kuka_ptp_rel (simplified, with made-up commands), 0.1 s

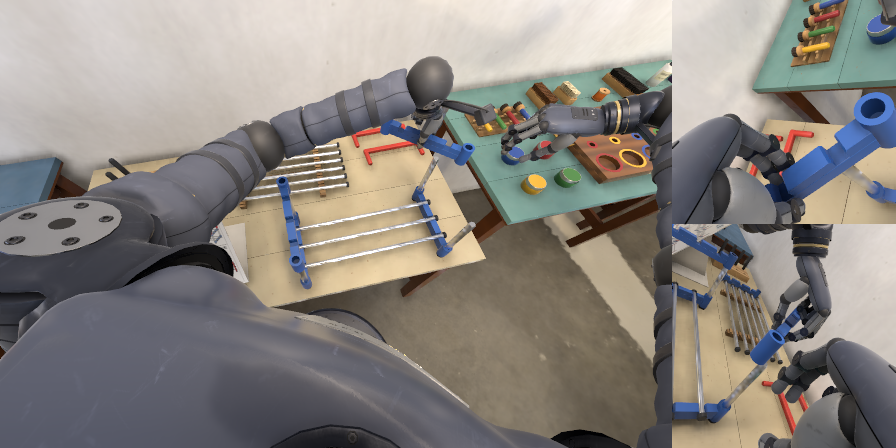R joints 70 24 -48 36 109 -95 -88, 640 -177 265, -5 34 -94, -11 93 34, 36, tips 15 21 124, 24 72 126, 6 72 125, -10 40 66, -21 39 60. L joints 60 16 -58 92 30 -87 48, 612 24 245, 1 1 -100, -99 14 -1, 12, tips 15 -31 124, 24 -59 125, 5 -58 125, -10 -43 56, -22 -42 51. Torso joints 693. Base. Head 25 63. Camera 108 27 684, 41 19 -89, 42 -91 0

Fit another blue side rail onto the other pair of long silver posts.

R: GRIP(35.9)
L: PTP_REL {A1 -0.04, A2 -0.42, A3 -0.53, A4 0.68, A5 2.25, A6 1.91, A7 -4.30}
L: GRIP(0.6)
